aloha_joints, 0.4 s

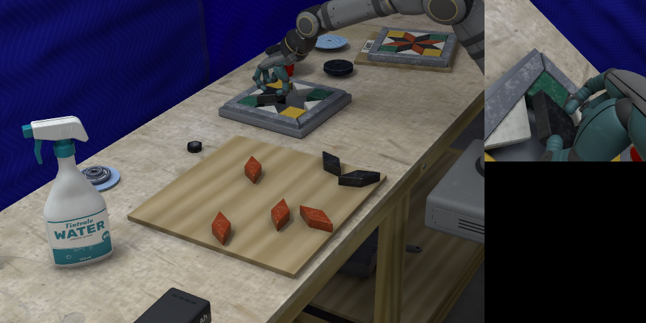R joints -33 31 -33 90 21 28 -2, 604 65 52, 0 3 -100, 100 -8 0, 17, tips 14 18 91, 15 58 92, 5 37 53. Torso joints 510. Base. Camera -273 1466 802, 50 -72 -49, -83 -55 -4
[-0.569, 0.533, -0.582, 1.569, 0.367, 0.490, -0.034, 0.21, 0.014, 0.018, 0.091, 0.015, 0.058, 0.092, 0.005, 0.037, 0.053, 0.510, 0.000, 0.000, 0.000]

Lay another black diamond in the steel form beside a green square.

[-0.550, 0.556, -0.554, 1.578, 0.375, 0.455, -0.062, 0.03, 0.014, 0.026, 0.088, 0.015, 0.048, 0.088, 0.005, 0.037, 0.053, 0.510, 0.000, 0.000, 0.000]
